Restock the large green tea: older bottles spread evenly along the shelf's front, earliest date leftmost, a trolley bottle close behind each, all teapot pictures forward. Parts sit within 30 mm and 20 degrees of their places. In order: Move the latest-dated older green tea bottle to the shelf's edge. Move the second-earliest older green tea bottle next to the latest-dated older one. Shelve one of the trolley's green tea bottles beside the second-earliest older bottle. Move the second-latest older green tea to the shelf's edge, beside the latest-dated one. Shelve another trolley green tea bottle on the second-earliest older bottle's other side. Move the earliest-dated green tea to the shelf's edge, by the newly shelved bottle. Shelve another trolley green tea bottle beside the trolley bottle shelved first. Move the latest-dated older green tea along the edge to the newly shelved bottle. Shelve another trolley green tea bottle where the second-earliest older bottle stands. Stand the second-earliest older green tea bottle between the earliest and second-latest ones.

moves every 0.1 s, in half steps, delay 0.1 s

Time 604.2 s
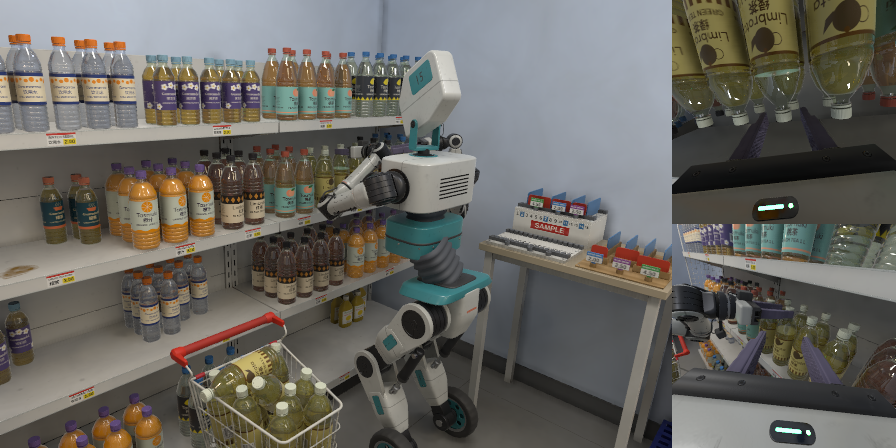C516 R564569772402517503503500600066e637632763 L512572774447511584416500446060e499611685

L497492439496516489500
L474486440495524487500
L461482436498530486500
L457480430499532487500
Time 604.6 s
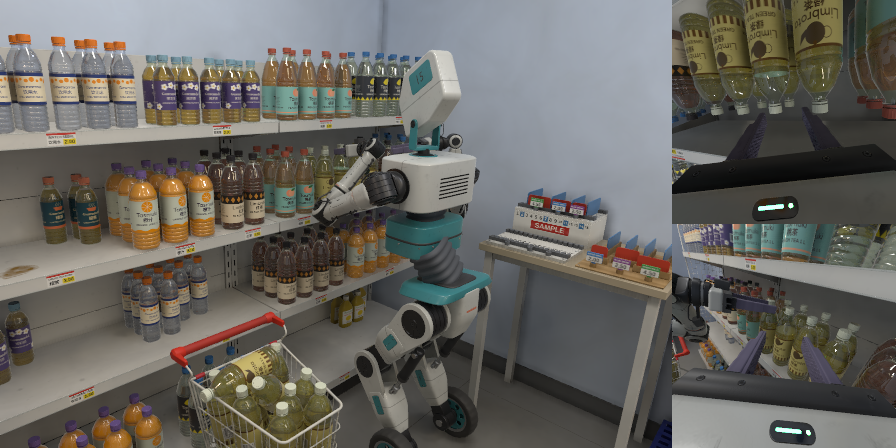C516 R564569772402518503503500600066e637632763 L510569760462517591409506460066e494615680

L457480424500534489500
L457480419501534492500
L457480415505530494500
L459484411506528496500
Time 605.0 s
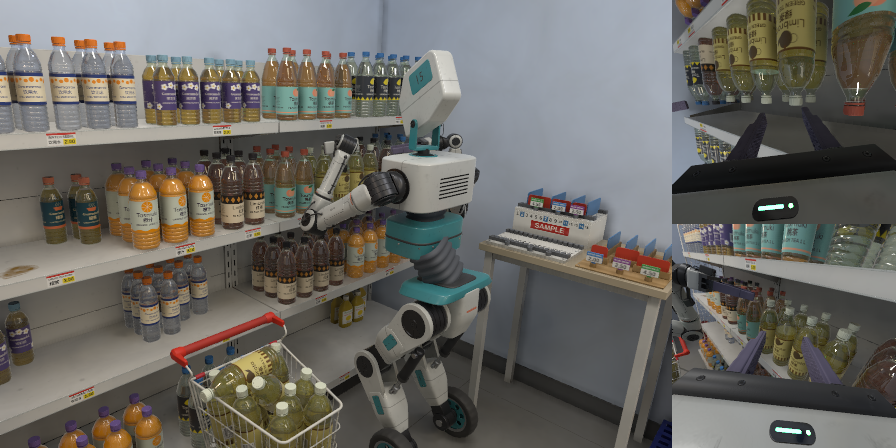C516 R564569772402518503503500600066e637632763 L500565742487518598402514485066e484622665

L457488410505524498500
L455492410504520500500
L453500409503514503500
L453506409502510505500e494518440
